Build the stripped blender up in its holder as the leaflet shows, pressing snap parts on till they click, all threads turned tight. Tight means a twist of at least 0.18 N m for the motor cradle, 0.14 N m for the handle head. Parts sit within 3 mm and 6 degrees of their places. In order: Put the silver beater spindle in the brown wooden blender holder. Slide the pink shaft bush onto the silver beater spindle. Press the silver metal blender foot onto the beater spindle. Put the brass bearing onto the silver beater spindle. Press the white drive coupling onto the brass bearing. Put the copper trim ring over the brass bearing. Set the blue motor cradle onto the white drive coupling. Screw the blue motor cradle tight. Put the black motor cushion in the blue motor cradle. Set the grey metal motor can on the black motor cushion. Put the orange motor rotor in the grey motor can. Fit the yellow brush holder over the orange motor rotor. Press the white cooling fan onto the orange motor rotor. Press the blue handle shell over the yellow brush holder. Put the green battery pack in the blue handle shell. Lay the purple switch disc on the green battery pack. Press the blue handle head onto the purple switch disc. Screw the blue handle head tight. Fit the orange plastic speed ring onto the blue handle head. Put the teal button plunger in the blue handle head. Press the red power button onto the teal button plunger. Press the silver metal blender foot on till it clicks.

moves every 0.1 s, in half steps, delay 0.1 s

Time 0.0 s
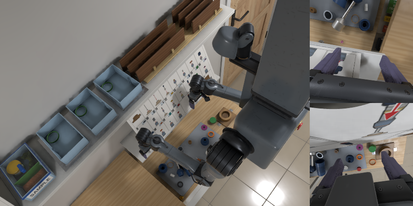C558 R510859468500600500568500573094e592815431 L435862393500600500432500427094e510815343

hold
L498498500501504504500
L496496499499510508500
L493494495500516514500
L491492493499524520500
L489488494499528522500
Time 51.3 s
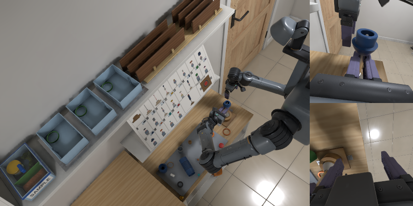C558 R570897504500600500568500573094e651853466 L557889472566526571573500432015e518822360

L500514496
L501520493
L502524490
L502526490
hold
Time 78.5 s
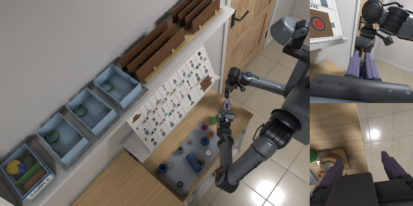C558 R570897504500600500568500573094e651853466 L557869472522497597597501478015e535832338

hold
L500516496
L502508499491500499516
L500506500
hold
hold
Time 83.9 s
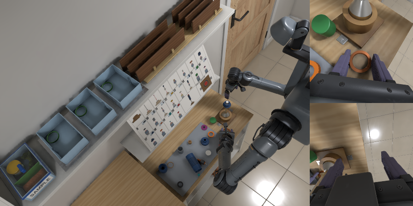C558 R570897504500600500568500573094e651853466 L556921445516571569598500478051e533829336

L499462498
L500452500
L501444502
L501438508500502500500
L501426517500506500500
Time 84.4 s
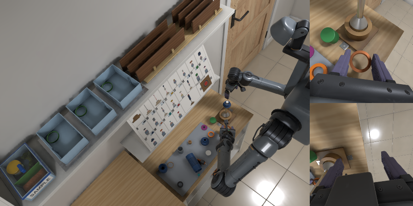C558 R570897504500600500568500573094e651853466 L556909445516571569598500478051e530824332

L502414525500510500500e466466508
L503410527500512500500
L503408527500512500500
L503408529499512498500
L504410531499512498500
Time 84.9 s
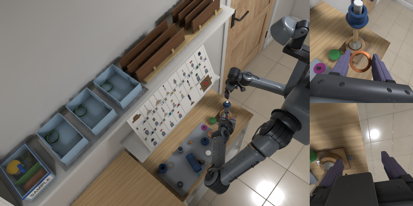C558 R570897504500600500568500573094e651853466 L557885452522571567595500469051e522816334

L503410533500514500500
L504414540500514500500
L505432559500514500500
L504454572500512500500
L503476568500510500500
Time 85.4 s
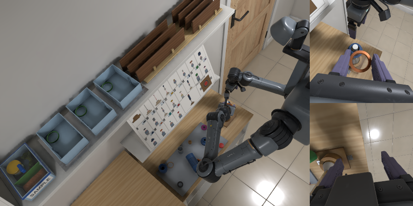C558 R570897503500600500568500573094e651853466 L558864464530571564590500457051e514812346

L502492551500506500500
L501500528
hold
hold
hold
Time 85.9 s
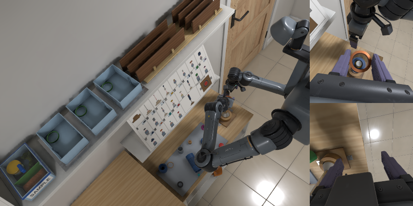C558 R570897504500600500568500573094e651853466 L558862473532571562589500454051e513815359

hold
L500508500
L499518498
L499524498501502497500
L498528501
L500530500500500500500
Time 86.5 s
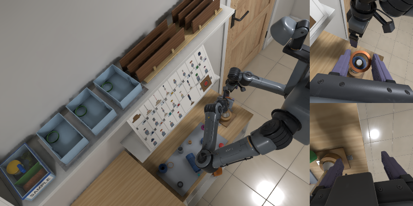C558 R570897504500600500568500573094e651853466 L558865473533571563589500454051e514816358

L500530500
L500534500
L500536500
L500526500
L500514500
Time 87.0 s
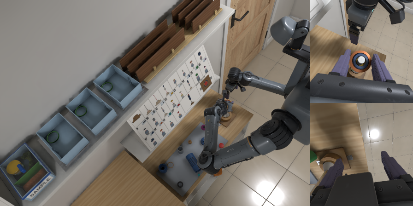C558 R570897504500600500568500573094e651853466 L558874473533571562588500453051e516819357

L500506500
hold
hold
L502502499500500500516
hold
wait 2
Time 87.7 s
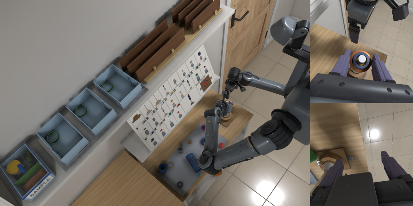C558 R570897504500600500568500573094e651853466 L558876473533571563589500454052e516820357

hold
hold
L500492500
L500478500
L493470494501494497510
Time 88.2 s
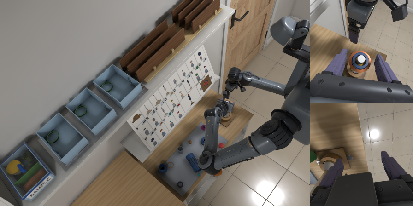C558 R570897504500600500568500573094e651853466 L558875473533571563589500454067e516819357

L483468485501484491500
L477478477501474487500
L473494472502470484500
L471506471504468483500
L469510472504466483500
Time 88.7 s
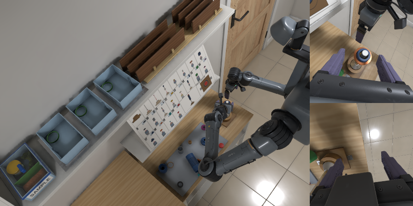C558 R570897504500600500568500573094e651853466 L553869468527567570596491472077e516816348

L471510471504466483500
L470510469504468483500
L470510469504468483500
L468510470504466483500
L468510470504466483500
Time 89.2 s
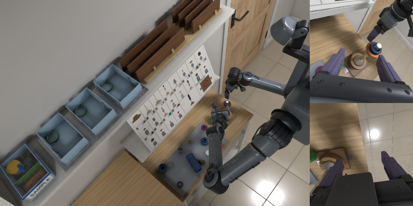C558 R570897504500600500568500573094e651853466 L544872460514561578597475503077e521814333

L470512469502468484500
L470510469502468484500
L468510470504466483500
L467510468504466483500
L469510467504468483500
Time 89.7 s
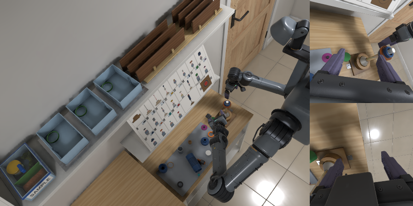C558 R570897504500600500568500573094e651853466 L535875451498558581586459531077e525810324

L469512467504468483500
L469512467502466484500
L469512467502466484500
L469510467504468483500
L469512467502468484500
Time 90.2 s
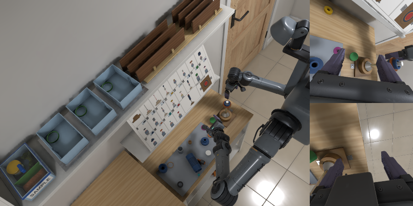C558 R570897504500600500568500573094e651853466 L527878442482557580564446554077e527807318

L469512467502466484500
L469512467504466483500
L468512466504468483500
L466512466502468484500
L466510471502466484500
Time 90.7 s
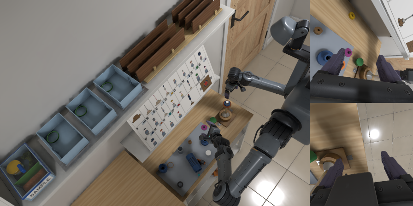C558 R570897504500600500568500573094e651853466 L518881432467560573535436568077e529805314

L467510473502466484500
L465510473502468484500
L462512472501468482500
L461512473503466481500
L459510474504466483500
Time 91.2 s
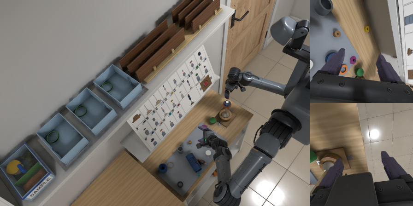C558 R570897504500600500568500573094e651853466 L508884425456565562502431573077e529803313

L461510475502468484500
L461508475502468484500
L462508477502466484500e489490505
L462510477502466484500e488492507
L462510477502468484500e493494503
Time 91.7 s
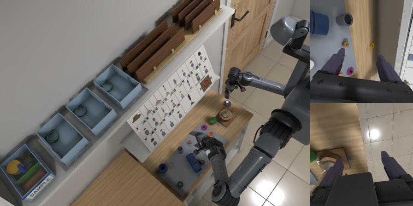C558 R570897504500600500568500573094e651853466 L498887418448571549468432566077e528801314

L461510475503468481500
L463510474503468481500
L463510474501466482500
L464510476501466482500
L462510477502468484500
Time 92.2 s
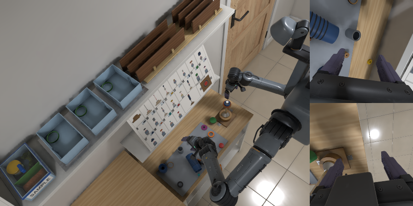C558 R570897504500600500568500573094e651853466 L486890411448579533436439547077e526801316

L464510476502468484500
L464510476503466481500
L464510476503466481500
L466510475502468484500
L467508477502468484500
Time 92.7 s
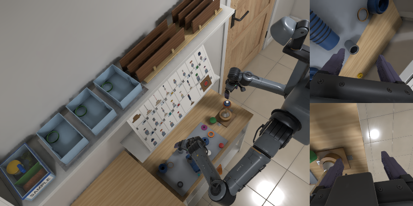C558 R570897504500600500568500573094e651853466 L477893404453586520418449525077e525804318

L467510477503466481500
L464510476503466481500
L467510477502468484500
L467508477502468484500
L467510477501468482500
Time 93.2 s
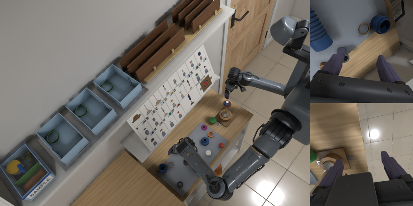C558 R570897504500600500568500573094e651853466 L468895398463592509407463496077e524809324

L467510477501466482500
L467510479502466484500
L467508477502468484500
L467508477502468484500
L466508480504468483500
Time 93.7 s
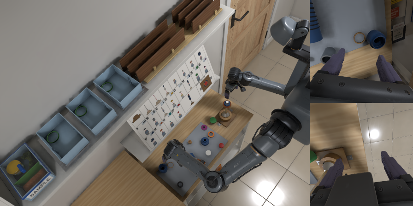C558 R570897504500600500568500573094e651853466 L457898391478598502409480462077e520815335

L466508480503468481500
L467508479501466482500
L467508479502466484500
L467510479502468484500
L471508482501472487500
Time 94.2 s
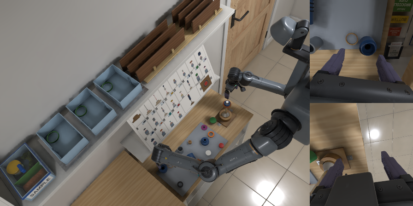C558 R570897504500600500568500573094e651853466 L449900386493600500422495438077e515814347

L479504487500478489500
L487502490501486493500
hold
hold
L500502500498500501500
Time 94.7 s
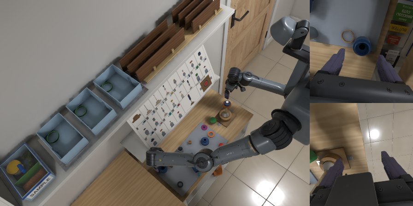C558 R570897504500600500568500573094e651853466 L445901383500600501431501427077e510810358

hold
hold
L499514498
L500534496500498500500
L503552497
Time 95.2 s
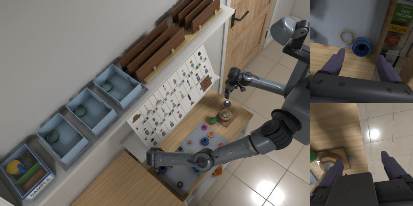C558 R570897504500600500568500573094e651853466 L445904383500600500432500427077e510811359

L502560499
L500550500
L497536499
L497524497e499498524
L500516500e503504507
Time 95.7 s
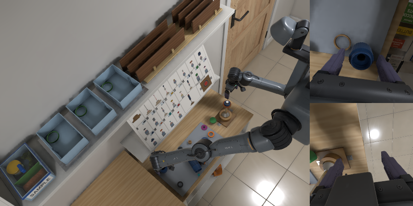C558 R570897504500600500568500573094e651853466 L445916383500600500432501427077e510811371

L502510499
hold
hold
L499500498500500500460
L500500500500500500460
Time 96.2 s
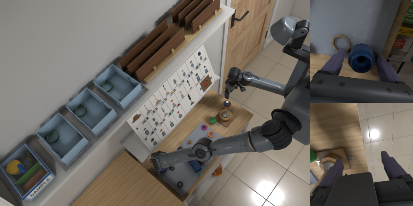C558 R570897504500600500568500573094e651853466 L445918382500600500432500427077e510811372

L498500501500500500460
hold
L500500500500500500460
L502500499498500501460
L502500499500500500490
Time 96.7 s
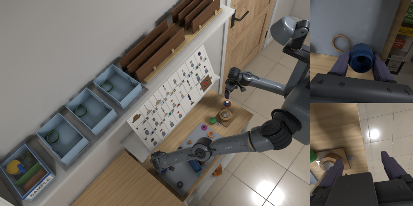C558 R570897504500600500568500573094e651853466 L445918383500600500432500427054e510811372

L500500500500500500490
L500500500500500500490
hold
hold
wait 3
L496488502e498498496
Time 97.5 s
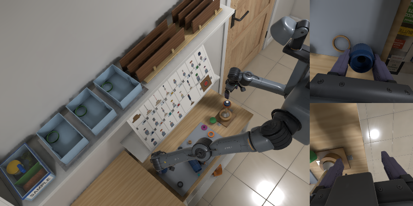C558 R570897504500600500568500573094e651853466 L445918383500600500432500427054e510811372

L496476500501500502500e496494491
L496464500e494490474
L504460498499498498500e497492456
L508456499e497492447
L506452498
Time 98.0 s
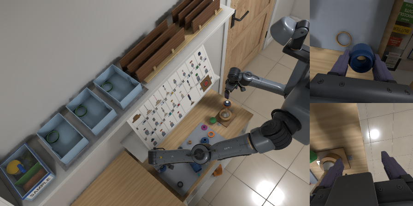C558 R570897504500600500568500573094e651853466 L445910383499600500433499426054e509809366

L502450499
L500452500
L498452501
L501450502
L511450511500506500500
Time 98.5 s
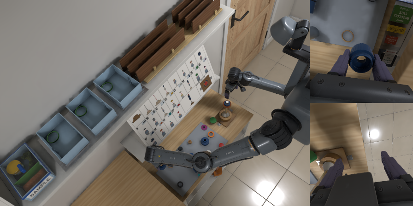C558 R570897504500600500568500573094e651853466 L445896383499600500433500426054e509806355

L526452521500514500500e499484468
L549462540500524500500e498478464
L569470556499532498500e499474466
L583476563501536497500e494472476
L584474567501536497500e494470485
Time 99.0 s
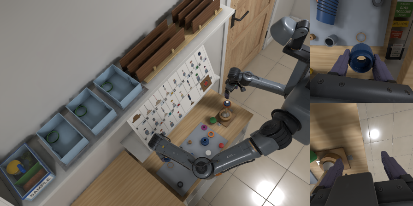C558 R570897504500600500568500573094e651853466 L458886393499600499419499441054e509801345

L582474566499536498500e490470498
L582474566500538500500e488470507
L582474567502538499500e485470517
L582476567501536497500e483468527
L582476567499536498500e481470538
